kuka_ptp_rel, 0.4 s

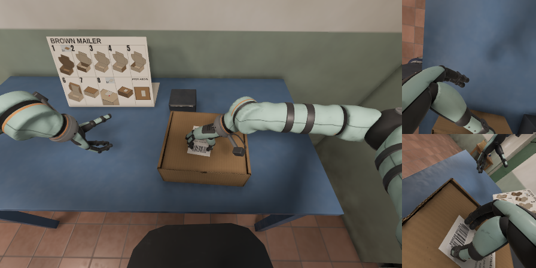R joints 68 50 -73 114 85 -47 13, 403 -8 126, 2 11 -99, 21 97 11, 43, tips 12 12 105, 18 67 105, 3 67 105. L joints 90 96 -100 132 -114 51 10, 428 273 188, 71 -50 -50, 41 -29 87, 81, tips 12 10 103, 18 -89 104, 3 -90 105. Torso joints 275. Base. Head -2 49. Camera 117 -1 593, 59 -2 -81, -3 -100 0

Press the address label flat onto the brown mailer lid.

R: PTP_REL {A1 -0.90, A2 -0.51, A3 -0.35, A4 -0.36, A5 -1.25, A6 0.47, A7 -0.10}
R: GRIP(41.9)
L: PTP_REL {A1 0.00, A2 -0.13, A3 0.01, A4 -0.22, A5 0.17, A6 -0.01, A7 -0.15}
